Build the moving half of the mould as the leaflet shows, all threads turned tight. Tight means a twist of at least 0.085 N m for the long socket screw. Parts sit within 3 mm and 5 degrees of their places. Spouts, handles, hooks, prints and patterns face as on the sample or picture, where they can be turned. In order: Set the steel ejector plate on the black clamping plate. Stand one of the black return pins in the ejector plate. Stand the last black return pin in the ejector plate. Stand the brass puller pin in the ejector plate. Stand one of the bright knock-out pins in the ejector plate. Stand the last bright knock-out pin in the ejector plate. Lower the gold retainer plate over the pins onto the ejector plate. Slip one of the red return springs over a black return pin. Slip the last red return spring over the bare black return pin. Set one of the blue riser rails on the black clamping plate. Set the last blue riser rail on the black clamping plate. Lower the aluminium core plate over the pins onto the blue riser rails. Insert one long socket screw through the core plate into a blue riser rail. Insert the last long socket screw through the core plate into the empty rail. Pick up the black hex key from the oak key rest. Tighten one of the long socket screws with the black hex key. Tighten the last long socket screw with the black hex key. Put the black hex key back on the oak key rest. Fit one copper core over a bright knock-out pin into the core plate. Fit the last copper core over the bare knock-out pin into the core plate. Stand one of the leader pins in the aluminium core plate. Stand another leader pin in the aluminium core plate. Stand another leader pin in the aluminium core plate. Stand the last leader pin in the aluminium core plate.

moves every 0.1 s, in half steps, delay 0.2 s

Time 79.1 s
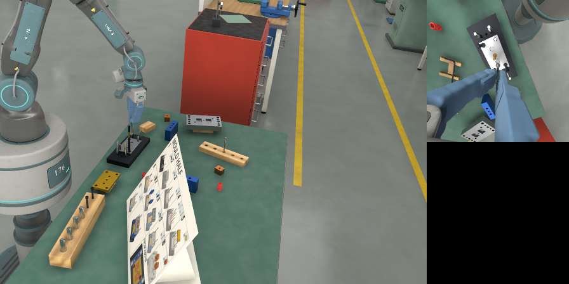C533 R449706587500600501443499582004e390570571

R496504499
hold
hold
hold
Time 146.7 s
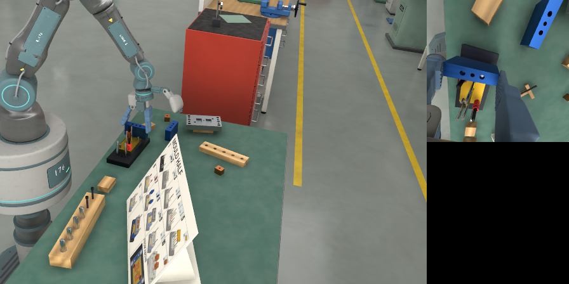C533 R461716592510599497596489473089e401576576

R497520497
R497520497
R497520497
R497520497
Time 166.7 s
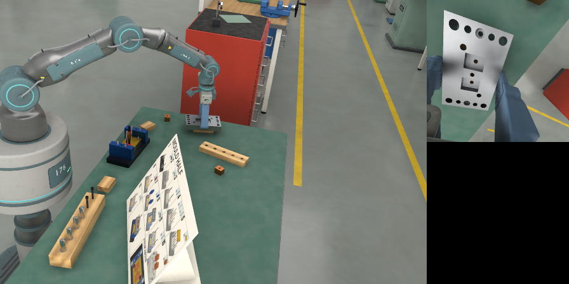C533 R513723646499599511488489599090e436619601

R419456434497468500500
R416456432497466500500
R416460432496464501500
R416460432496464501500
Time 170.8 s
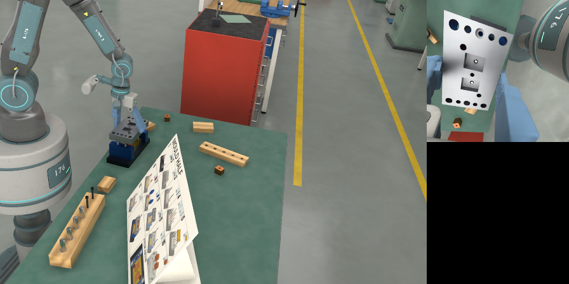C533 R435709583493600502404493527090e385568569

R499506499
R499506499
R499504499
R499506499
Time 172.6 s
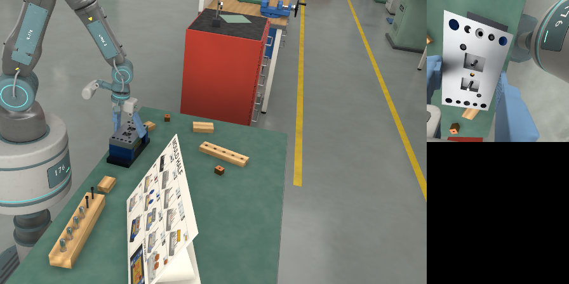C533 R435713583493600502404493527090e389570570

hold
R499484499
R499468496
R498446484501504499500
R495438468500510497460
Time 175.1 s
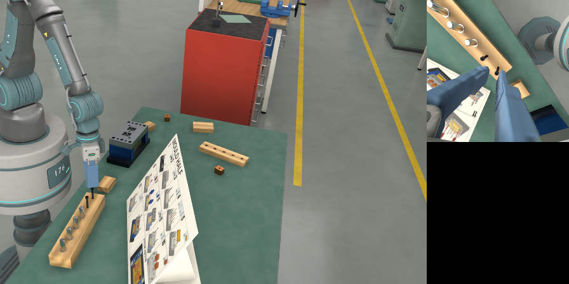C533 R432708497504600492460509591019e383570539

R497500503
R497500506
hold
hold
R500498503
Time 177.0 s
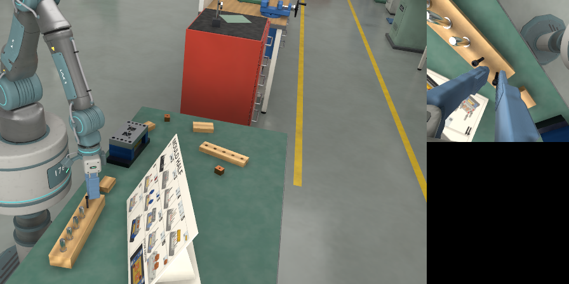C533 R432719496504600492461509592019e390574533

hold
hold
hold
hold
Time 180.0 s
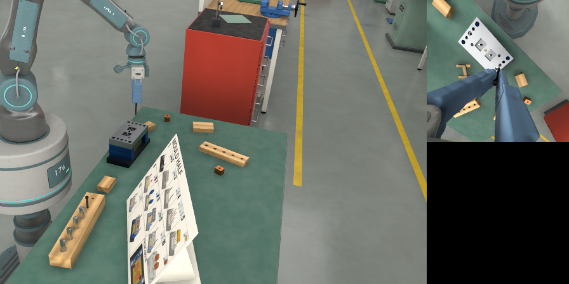C533 R450687596503600491476510597005e378566572

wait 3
R497498497
hold
hold
R497496497
hold
hold
R499514499501500496500
R500530497500498492500
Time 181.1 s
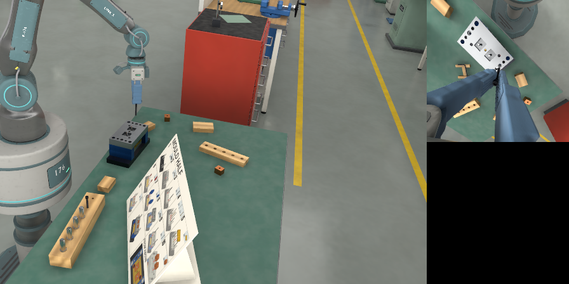C533 R450687596503600491476510597005e378566572

R500542497
R499538499
R497524500
hold
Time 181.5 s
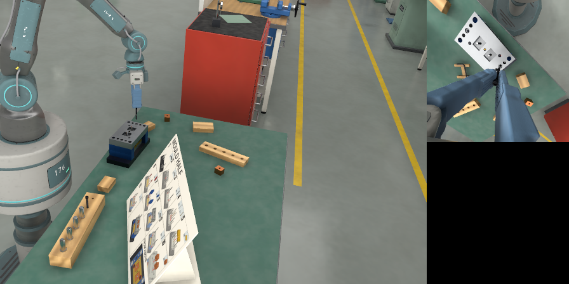C533 R450694595507599491475511596005e382567573

hold
hold
hold
R499498499
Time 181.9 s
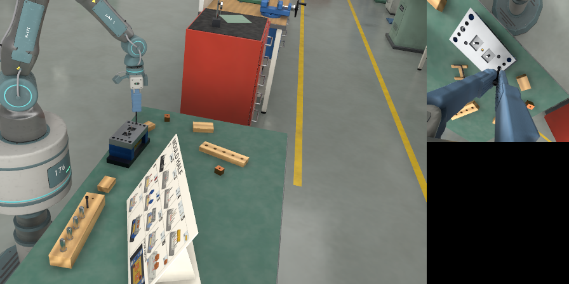C533 R450696596507599491475511596005e382568574

R499500499
R499502499
R497504500
R496506499
R497508497
R499510499
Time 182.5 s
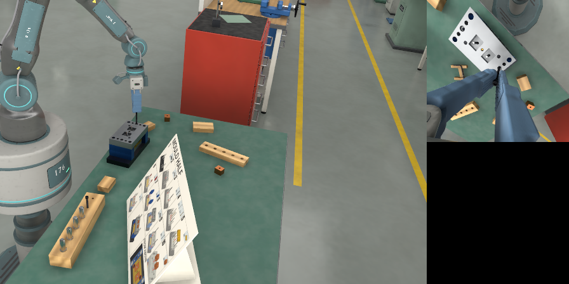C533 R450697596507599491475511596005e383568574

R499510499
R497510500
R496510499
R497510497
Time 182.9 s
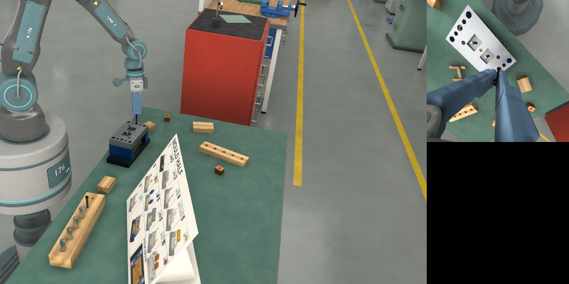C533 R450699596507599491475511596005e385569575

R497510497
R499508499
R497508500
R499510499
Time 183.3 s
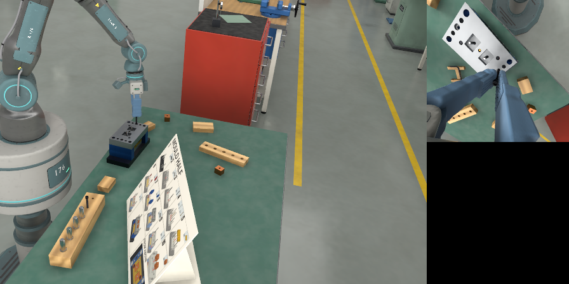C533 R450702596507599491475510596005e386569575

R497510497
R497510497
R497510500
R497510500
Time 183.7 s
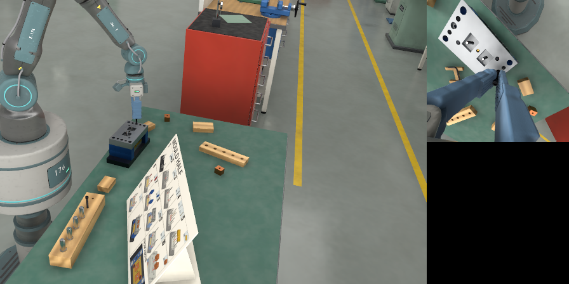C533 R450704596507599491475511596005e388570576

R499508499
R497508497
R497506497
R499504499
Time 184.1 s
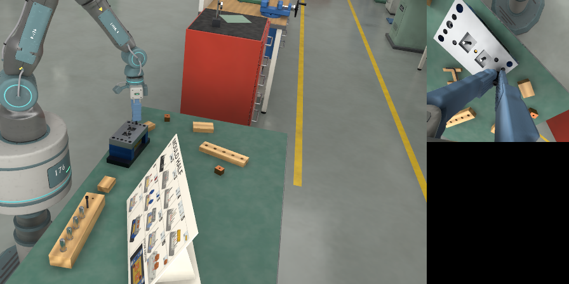C533 R450706596507599491475511596005e390571577

hold
hold
hold
R496498499500500500510
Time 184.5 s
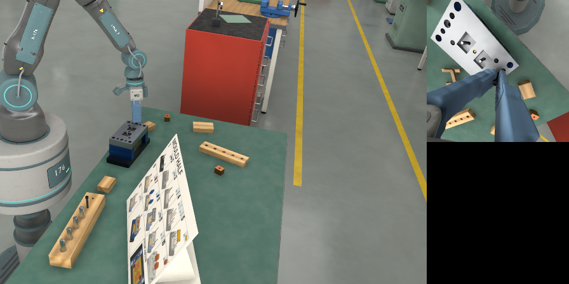C533 R450708596507599491475511596005e390571577

hold
hold
hold
hold
hold
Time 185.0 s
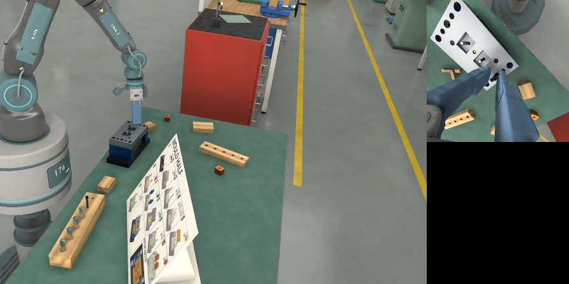C533 R450708596506599491475511596016e390571577

R499496501
R497496503
R497498503
R497498500
hold
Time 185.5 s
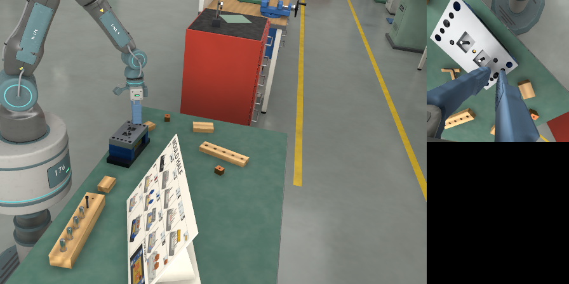C533 R450707596507599491475511596016e390571577

hold
R497484500
R497470497
R494458486
R491460466500502500503
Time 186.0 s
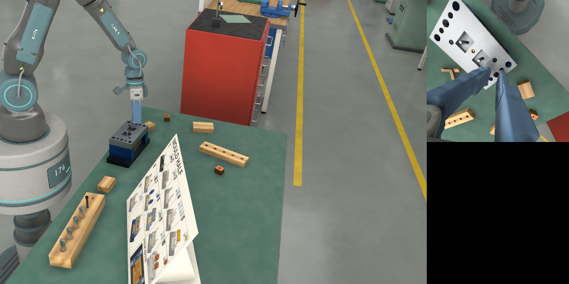C533 R450706597506599491475511596016e388570577

R487474434500504500500
R482494404500506500500
R476506379500506503500
R474508369500506503500
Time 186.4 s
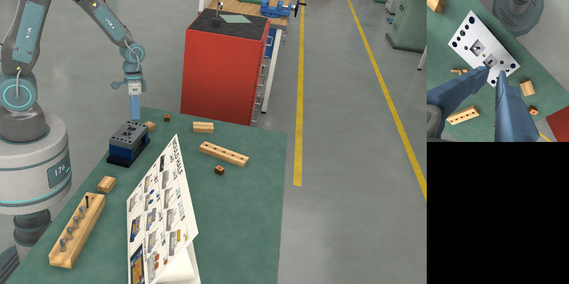C533 R448700588506599491477510597019e382567570

R474508363499508501500
R473508362497508500500
R473508362497508500500
R474508363499508501500
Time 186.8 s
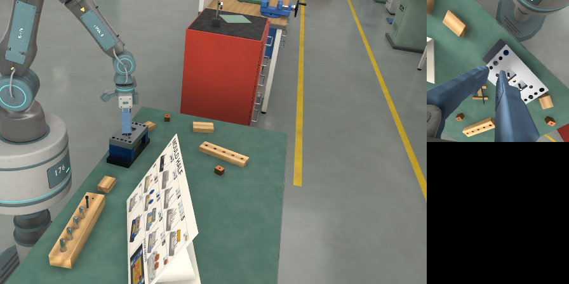C533 R444702562505600491481509598019e379566562

R474508363499508501500
R476508362499506501500
R473508362496506501500
R473510362496508501500
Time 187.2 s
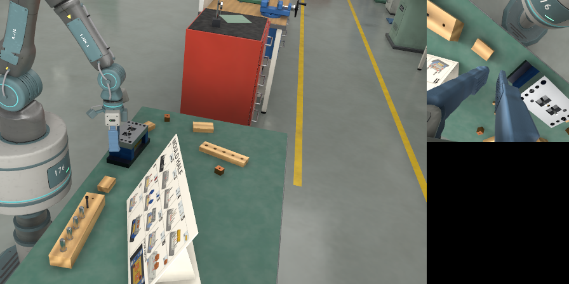C533 R439704534504600492486508599019e380567553

R474510363496508501500
R476508364499508501500
R477506377499506501500
R479506396497506503500
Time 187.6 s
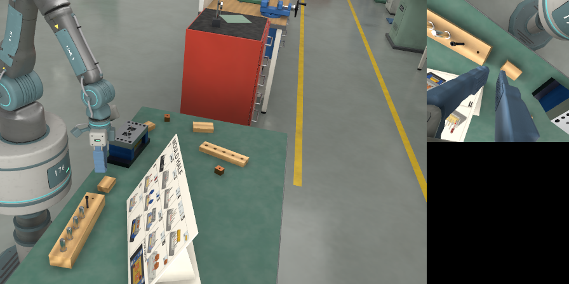C533 R434706507503600492491509599019e383569542

R484504425
R491502452
R496500479
R499498493
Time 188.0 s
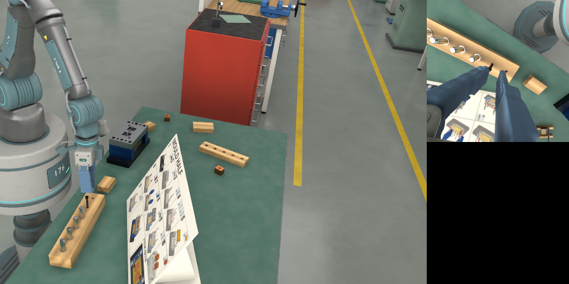C533 R431708488501600492494508599019e385572534

hold
hold
hold
hold
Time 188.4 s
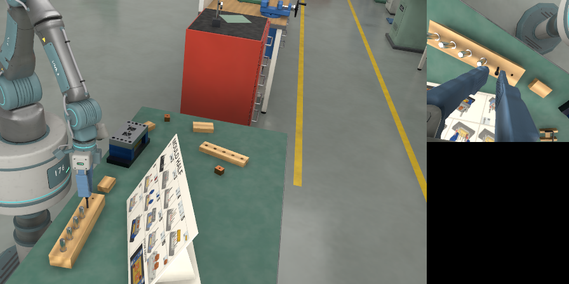C533 R431708486501600491494509599019e385572533

hold
R500496506
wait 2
R499498504
hold
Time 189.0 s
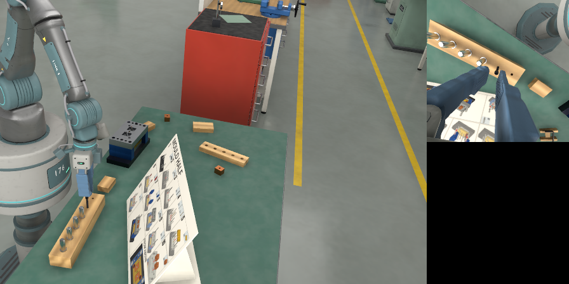C533 R431708486501600491494509599019e385572534

hold
R497514503
R497532503
R497548503
R499548501
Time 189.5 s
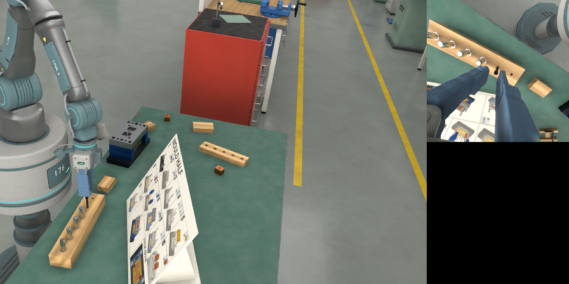C533 R431710486501600491494509599019e387573532

R497536500
R497516497
R499502499
hold
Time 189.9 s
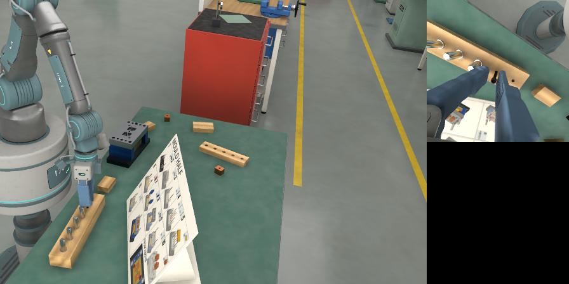C533 R431718486501600491494509599019e391576528

hold
R499498501500500500481
hold
hold
hold
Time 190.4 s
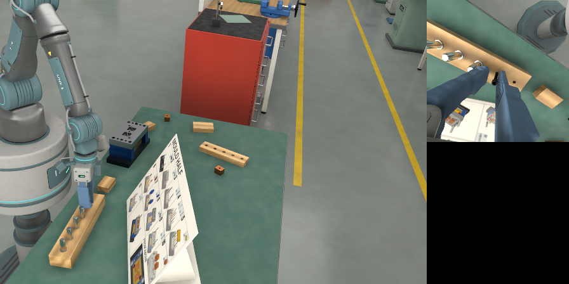C533 R431719486501600491494509599015e391576527

hold
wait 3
R497484503
R499466504
R499434507
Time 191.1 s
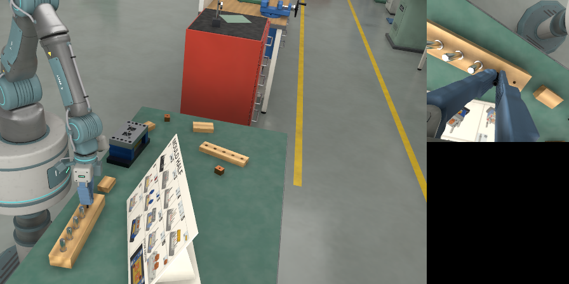C533 R431719486501600491494509599005e391576528

R502412516
R505406544
R509418579
R514442612
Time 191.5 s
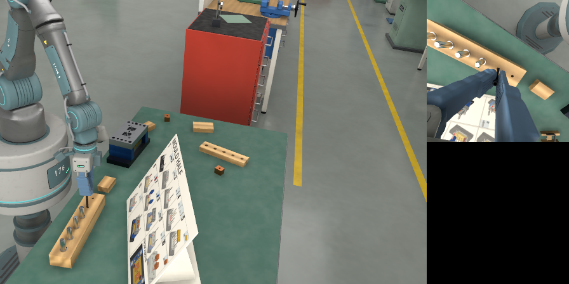C533 R431705488501600491494509599005e382570538

R517464631
R519476638
R519478638503498500500
R517478640
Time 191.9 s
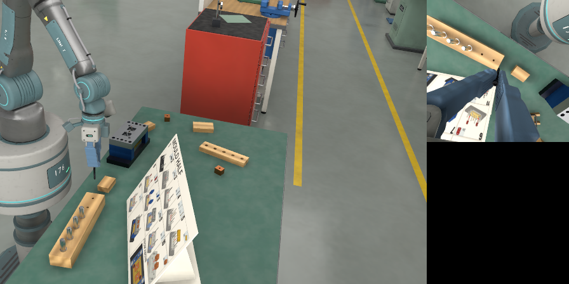C533 R434695510501599490494510599005e373565552

R517480640
R517478640
R517480637503498500500
R516480627
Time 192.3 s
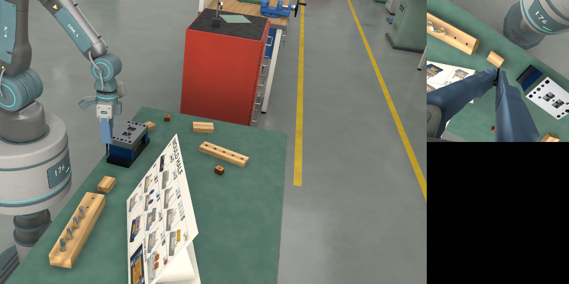C533 R438690537501599490494510599005e367564559

R514484609
R509488579
R506492551
R502496524
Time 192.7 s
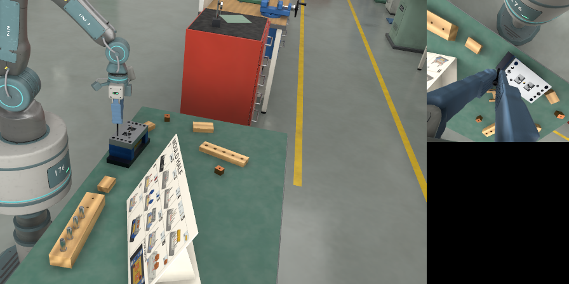C533 R441687561501599490493510599005e367564562

hold
hold
hold
hold
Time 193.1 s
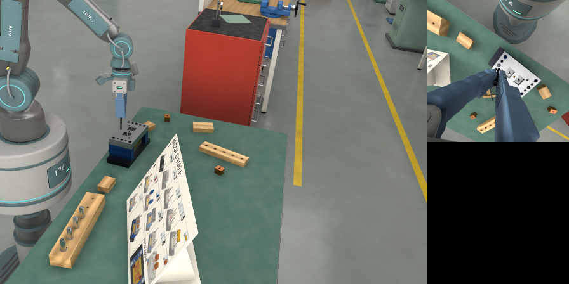C533 R441686565501600491493509599005e367564563

hold
hold
R497498497
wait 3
R499506499499500499500
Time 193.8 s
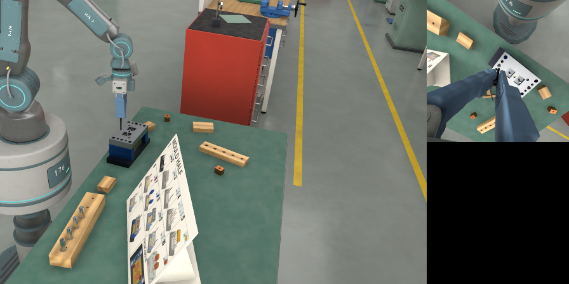C533 R441687565501600491493509599005e367564563

R501516499497500497500
R501530499
R499540499
R496536499
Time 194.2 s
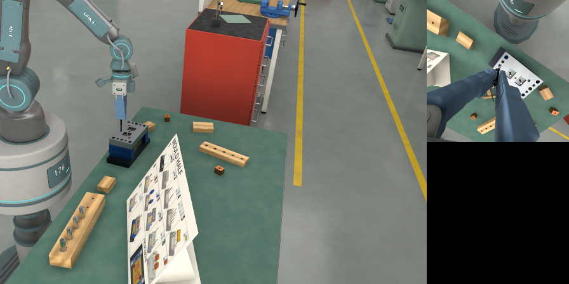C533 R442690565502599490493510599005e370564563

R497524500
R497510500
hold
R499498499
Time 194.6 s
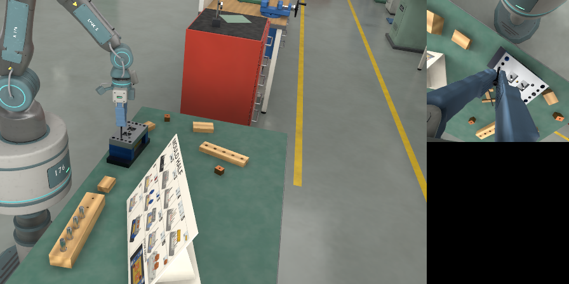C533 R442696565502599490493510599005e374565564

hold
hold
R497498500499500499500
R497502500
R497504500
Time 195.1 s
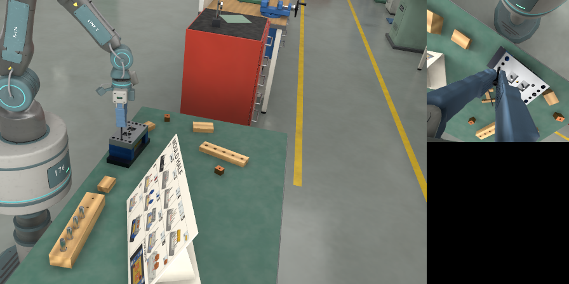C533 R442696565502599490493510599005e374565564

R499506499
R499506499
R497508500
R497510500
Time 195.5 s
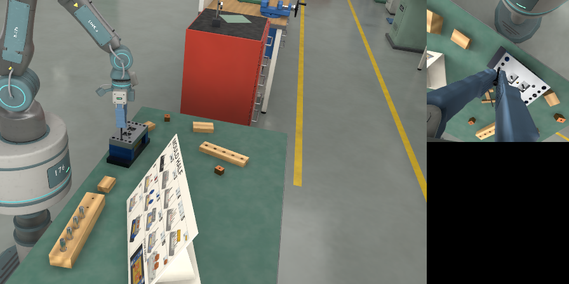C533 R442697565502599489493511599005e375565564

R497510500
R499510499
R499508499
R497510500
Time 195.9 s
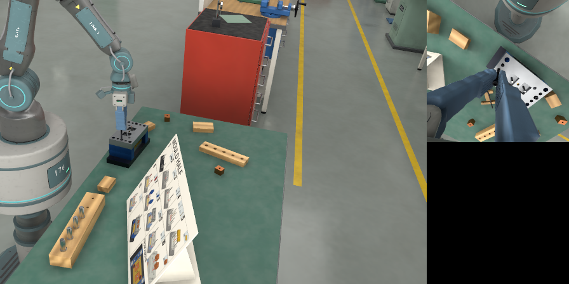C533 R442699565502599489493511599005e377566564

R497510500
R497510500
R499510499
R499510499
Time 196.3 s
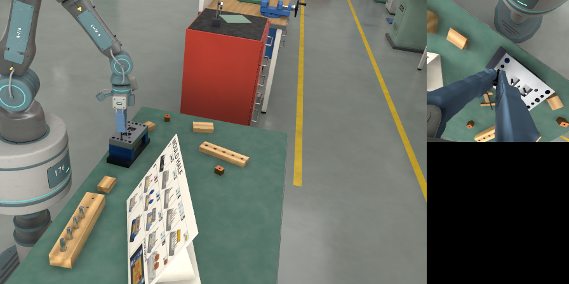C533 R442702565502599489493511599005e379566564

R497510500
R497510500
R497510500
R499510499
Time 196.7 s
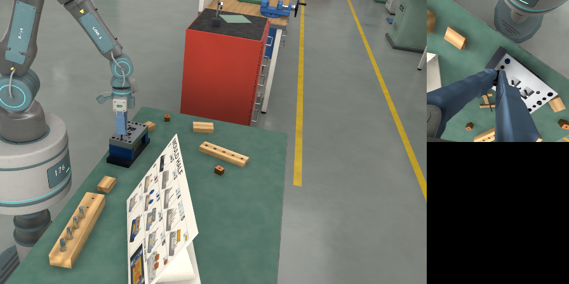C533 R442704565502599489493511599005e381567565

R499510499
R497508500
R497506500
R497504500
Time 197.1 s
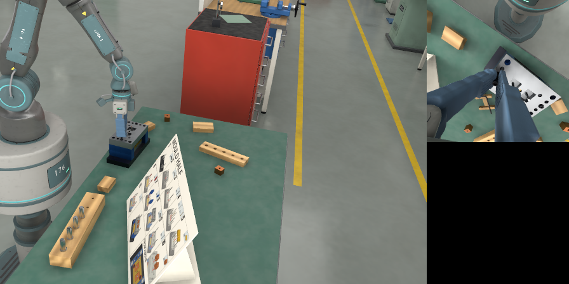C533 R442707565502599489493511599005e384567565

hold
hold
hold
R499498499500500500510
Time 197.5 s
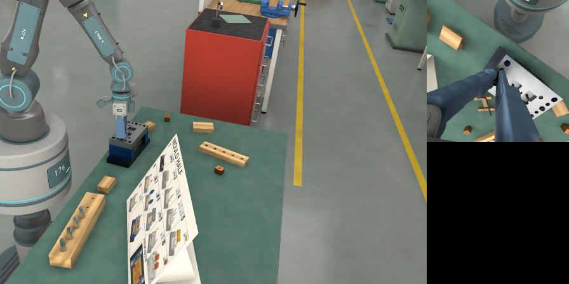C533 R442708565502599489493511599005e384568565

hold
hold
hold
hold
R499498501
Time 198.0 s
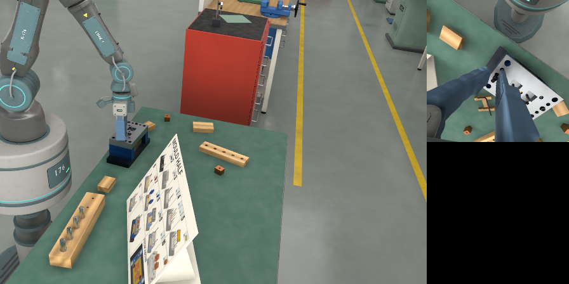C533 R442708565502599489493511599016e385568565

R499498504
hold
R497496503
hold
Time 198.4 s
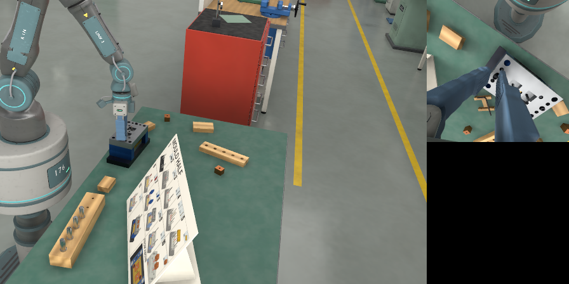C533 R442708565502599489493511599016e385568565

hold
hold
R497486500
R499472501
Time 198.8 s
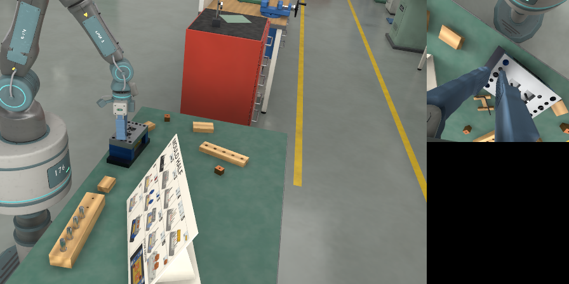C533 R442708566502599489493511599016e384568565

R510462504503496500500
R526466505504490501540
R555488512507482501540
R584514520511474503540
